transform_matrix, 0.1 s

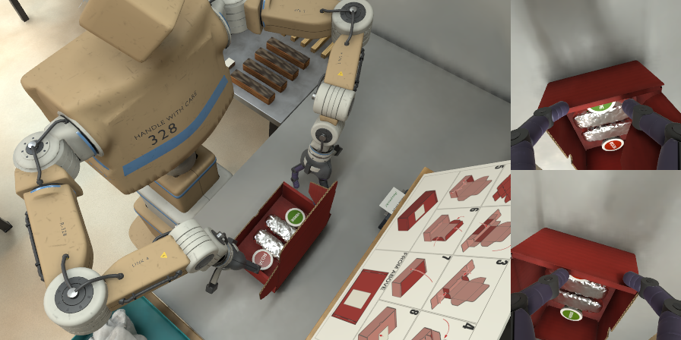R 384 -134 90, 11 29 -95, -97 -19 -17, 60, tips 0 -38 146, 0 38 146. L 404 122 98, 7 -28 -96, 98 -17 12, 58, tips 0 37 145, 0 -38 146. Base. Camera 584 -317 1070, -30 37 -88, 78 63 -1
right matrix: 0.231 -0.967 0.109 0.384 -0.938 -0.192 0.287 -0.134 -0.257 -0.168 -0.952 0.090; gripper: 0.060; thumb: 0.000 -0.038 0.146; index: 0.000 0.038 0.146
left matrix: 0.196 0.978 0.070 0.404 0.946 -0.169 -0.277 0.122 -0.259 0.120 -0.958 0.098; gripper: 0.058; thumb: 0.000 0.037 0.145; index: 0.000 -0.038 0.146
base: 0.000 0.000 0.000

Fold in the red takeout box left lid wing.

right matrix: 0.220 -0.973 0.070 0.383 -0.942 -0.193 0.274 -0.136 -0.253 -0.126 -0.959 0.079; gripper: 0.064; thumb: 0.000 -0.042 0.148; index: 0.000 0.039 0.146
left matrix: 0.197 0.978 0.071 0.405 0.946 -0.170 -0.276 0.123 -0.258 0.122 -0.959 0.082; gripper: 0.061; thumb: 0.000 0.040 0.146; index: 0.000 -0.038 0.147
